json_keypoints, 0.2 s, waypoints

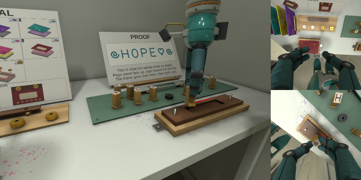R 385 -277 880, -11 4 -99, 69 -72 -10, 12, tips 0 -15 145, 12 16 147, -12 13 146. L 436 137 1057, 0 0 -100, 0 -100 0, 34, tips 0 26 145, 12 -25 146, -12 -25 146. Base. Camera 186 -39 990, 84 -39 -38, -42 -91 0
{"right": {"points": [398.0, -281.3, 998.7, 374.0, -265.1, 881.2, 396.1, -288.1, 877.9], "thumb": [0.0, -14.8, 145.4], "index": [11.5, 15.5, 147.0], "middle": [-11.5, 13.2, 146.0]}, "left": {"points": [435.6, 136.7, 1177.5, 435.7, 109.8, 1057.5, 435.6, 163.5, 1057.5], "thumb": [0.0, 26.2, 145.3], "index": [11.5, -24.6, 146.2], "middle": [-11.5, -24.6, 146.2]}, "base": [0.0, 0.0, 0.000]}

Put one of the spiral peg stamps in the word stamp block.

{"right": {"points": [400.7, -279.8, 997.2, 376.0, -274.2, 879.5, 393.4, -283.8, 877.1], "thumb": [0.0, -12.2, 144.1], "index": [11.5, 10.1, 145.3], "middle": [-11.5, 13.9, 145.8]}, "left": {"points": [436.0, 136.9, 1176.8, 435.9, 109.7, 1056.8, 435.8, 164.0, 1056.8], "thumb": [0.0, 25.6, 145.3], "index": [11.5, -24.9, 146.3], "middle": [-11.5, -24.9, 146.3]}}
